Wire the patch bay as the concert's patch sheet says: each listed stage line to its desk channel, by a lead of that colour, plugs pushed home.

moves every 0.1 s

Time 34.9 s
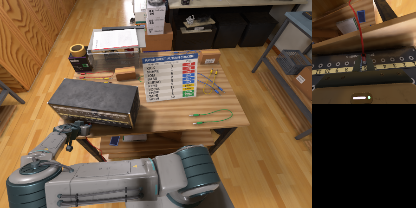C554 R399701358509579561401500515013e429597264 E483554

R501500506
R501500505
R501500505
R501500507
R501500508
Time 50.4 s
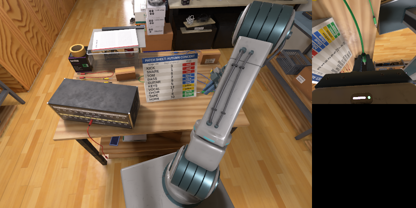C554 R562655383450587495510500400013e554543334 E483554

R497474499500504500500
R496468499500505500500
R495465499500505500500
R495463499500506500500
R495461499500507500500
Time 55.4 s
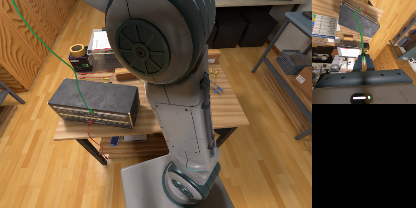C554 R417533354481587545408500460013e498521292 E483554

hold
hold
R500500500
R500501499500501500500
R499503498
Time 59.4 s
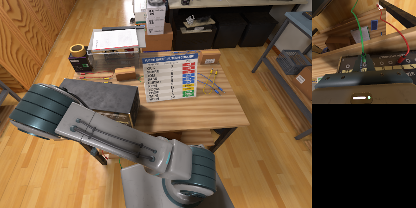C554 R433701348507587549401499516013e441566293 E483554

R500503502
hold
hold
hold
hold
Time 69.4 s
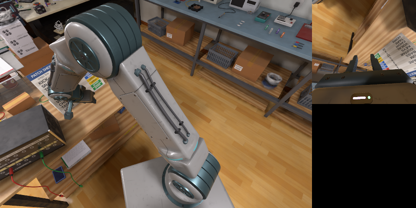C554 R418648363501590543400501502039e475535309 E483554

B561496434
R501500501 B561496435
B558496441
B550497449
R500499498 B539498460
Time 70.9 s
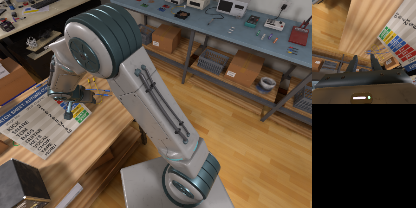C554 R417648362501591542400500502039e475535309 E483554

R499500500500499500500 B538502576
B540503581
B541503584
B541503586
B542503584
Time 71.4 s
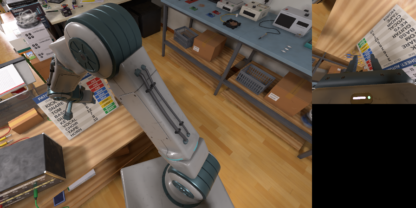C554 R417648362501591542400500501039e476535309 E483554

B541503583
B540503581
B538503577
B535503570
B532502563
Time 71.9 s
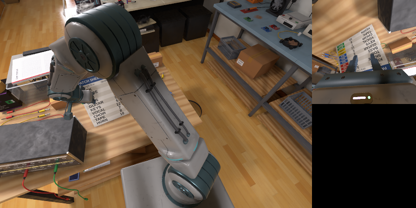C554 R417648362501591542400500501039e476535309 E483554

R501500500 B528502554
B523502545
B518501536
R501499500 B513501525
B508501514
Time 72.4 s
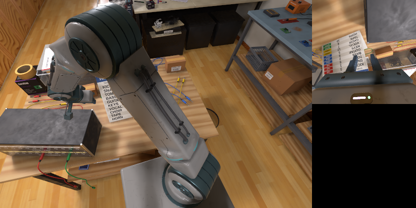C554 R417648362501591542400501501039e475535309 E483554

R501500501500501500500
hold
R501500500
hold
hold
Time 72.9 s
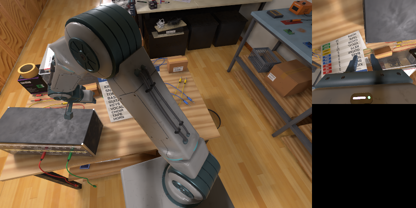C554 R418648363501591542400501502039e475535309 E483554

hold
B500500500
hold
hold
hold
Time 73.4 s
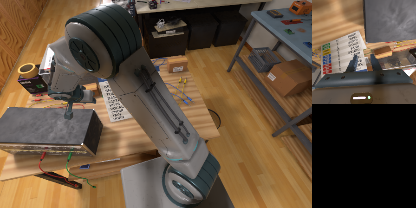C554 R418648363501591542400501502039e475535309 E483554

R507500503500504500500
R517500507500508500500
R532501513500516500500
R546501518500523500500
R557501522499529500500
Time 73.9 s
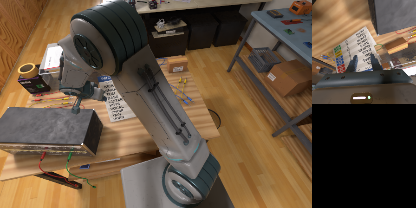C554 R433649369512591541404500528039e478534309 E483554

R564501524499532501500
R567501525500534501500
R567501525500534500500
R566501524499534500500
R566502524499533500500e516503520
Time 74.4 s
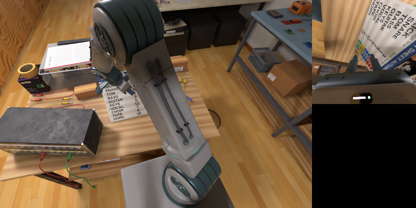C554 R468649381532591525438500579039e485533315 E483554

R566501524500533500500
R565501524500534500503
R564501524500534500500
R564502523500534500500
R564501523500533500500
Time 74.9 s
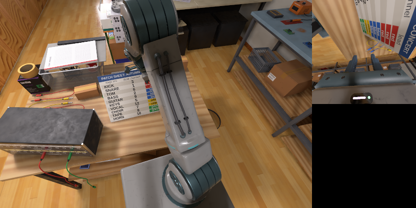C554 R502650393541591502496500600042e493537327 E483554

R563501523500533500500
R563501524500534500500e524518532
R563502524500534500500e527521533
R562507523500533500500e527525534
R557515521500531500500e527531535
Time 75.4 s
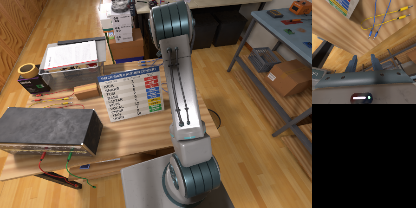C554 R535652405534591477555500584042e505547344 E483554

R547530518500526500500
R536545514501519500500
R521557509501511500500
R509565504500505500500
R502569502
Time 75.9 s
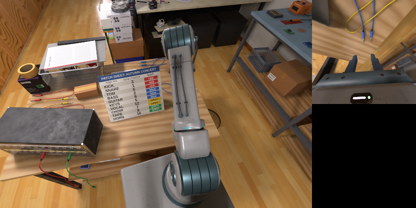C554 R548679410527591469574501567042e514568360 E483554

R500568501501500500500
R499562500
R499554500e504537512
R499539500
R500524500
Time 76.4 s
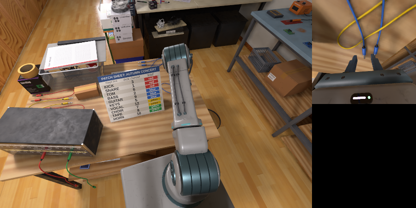C554 R548706410527591469574500567042e515590368 E483554

R499510500
R499503500
hold
hold
R500501500500500500494
R500503500500501500500
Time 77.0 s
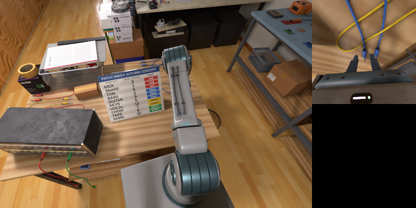C554 R548709410527591470574500567036e515592369 E483554

R501505500500502500494
R501506500500503500500
R500506500500503500500
R500505500
R500505500
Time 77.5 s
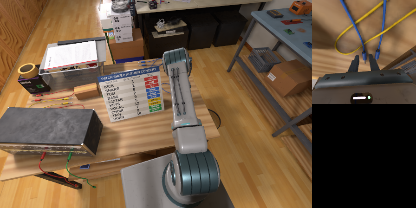C554 R548712410526591469577500564030e516595369 E483554

R500506500
R500506500
R500506500
R501505499
R503504497
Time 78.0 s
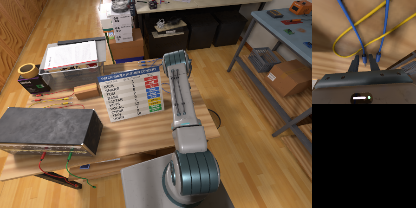C554 R549715410526591469577500564030e516597370 E483554

R504503496
R503503496
R500500500
hold
hold
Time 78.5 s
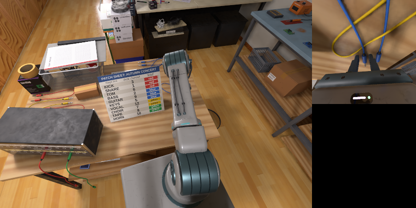C554 R549715410526591469577500564030e516597370 E483554

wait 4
R500501500
R500502500500500500470
hold
hold
hold
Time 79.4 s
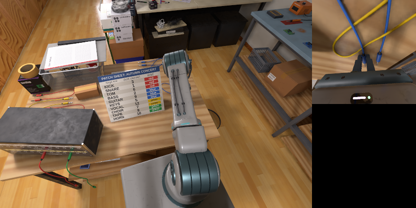C554 R549715410526591469577500564013e516597370 E483554

R502501501
R501493500
R501482500
R500465500
R500454500
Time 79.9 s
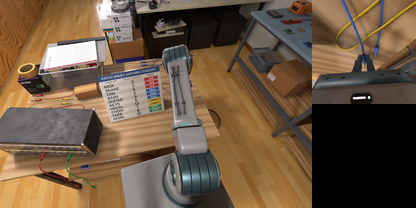C554 R549705410526592469577500564013e516591368 E483554

R500449500
R500449499
R500449499
R500449500
R500449500e502469486
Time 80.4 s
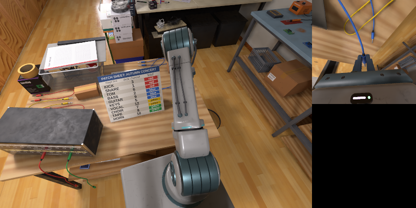C554 R549678410526592469577500564013e514571362 E483554

R500449500e503470485
R501449500
R500453500
R500471500
R500490500
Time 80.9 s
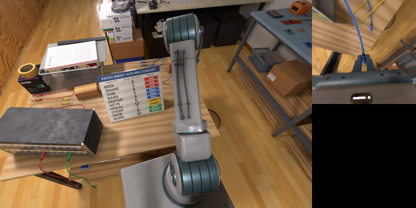C554 R549657410526591469577500564013e515558355 E483554

R500500500
hold
hold
hold
hold
R500498501500498500500
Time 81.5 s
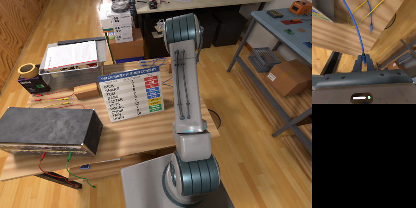C554 R549657410526591469577500564013e515558354 E483554

R501495502499496500500
R501490504499493499500
R501486506499490499500
R501481507499486498500
R501479508499484498500
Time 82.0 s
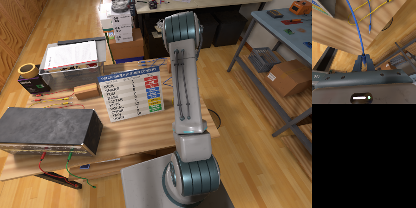C554 R549652412532590472566500575013e514556353 E483554

R501478509499484498500
R501476510499483498500
R502472512499479498500
R502468514499476497500
R502463516499473496500
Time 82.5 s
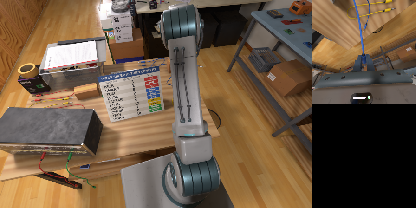C554 R550638418543589484535500594013e512550348 E483554

R501460518499470496500
R501458520500468496500
R500457520500468496500
R500456520500468496500
R500457520501468496500e512480479
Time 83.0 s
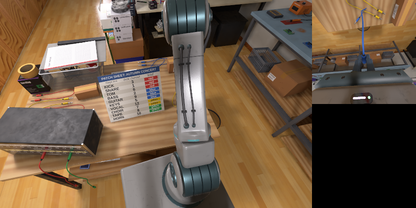C554 R551616429551585511479501598013e513540338 E483554

R500457520502468496500e515481478
R499457520502468496500
R497456519502468497500
R497457516502468498500
R498460507500470500500
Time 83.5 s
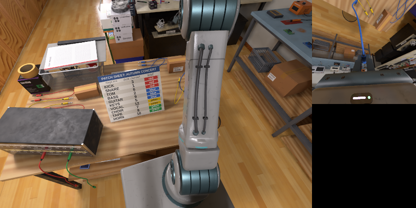C554 R550593439540582541428501569013e522531327 E483554

R499465498497473502500
R498471488494477504500
R499476481492481504500
R499478481492483503500
R499479486493484502500
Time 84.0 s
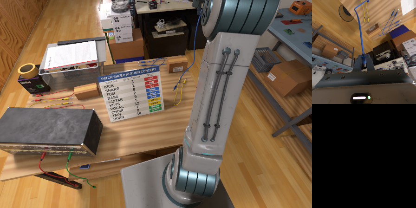C554 R549578433518588545406501535013e530527319 E483554

R499481490494485502500
R500484490494486502500
R501488482492490502500
R502493474490494502500
R501498471489497501500
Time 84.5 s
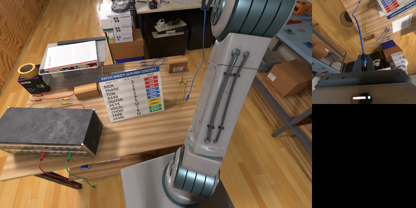C554 R549571424505593535401500515013e534526317 E483554

R501500473490499501500
R501501481492500501500
R501501488495501501500
R501501494497501500500
R501500498499500500500
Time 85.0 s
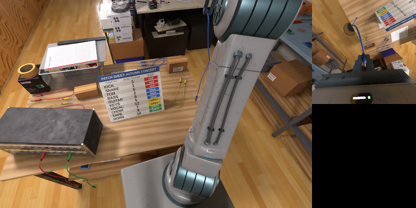C554 R550571415504597524401500514013e534525315 E483554

hold
R500500500
hold
hold
hold
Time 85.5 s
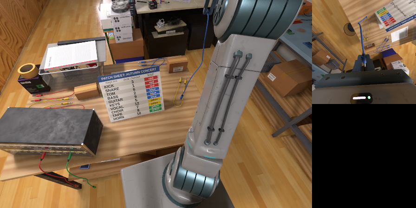C554 R550571415504597524401500514013e534525315 E483554

hold
hold
hold
hold
hold
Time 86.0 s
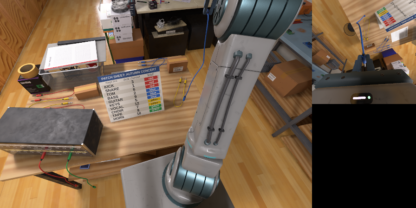C554 R550571415504597524401500514013e534525315 E483554

hold
hold
hold
hold
hold
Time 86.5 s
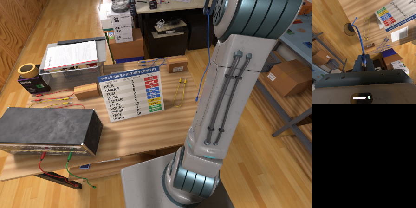C554 R550571415504597524401500514013e534525315 E483554

hold
hold
hold
hold
hold
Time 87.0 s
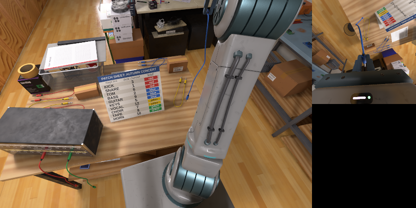C554 R550571415504597524401500514013e534525315 E483554

hold
R500499500
R500496500
R500492500
R500484500502499500500
